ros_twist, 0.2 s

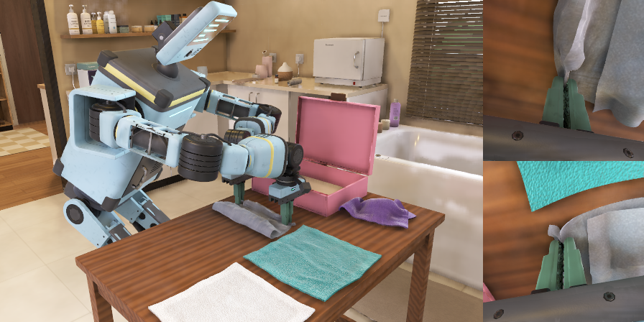R 549 -100 733, 0 0 -100, -49 -87 0, 4. L 366 11 733, 0 0 -100, -49 -87 0, 3. Base. Camera 754 -1196 1287, -28 91 -31, 96 29 -3

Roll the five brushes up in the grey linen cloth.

right_twist: {linear: {x: -0.007, y: -0.009, z: 0.000}, angular: {x: 0.00, y: -0.02, z: 0.00}}
right_gripper: {position: 0.000}
left_twist: {linear: {x: -0.003, y: -0.013, z: -0.005}, angular: {x: 0.00, y: 0.00, z: 0.00}}
left_gripper: {position: 0.000}
cmd_vel: {linear: {x: 0.000, y: 0.000}, angular: {z: 0.00}}
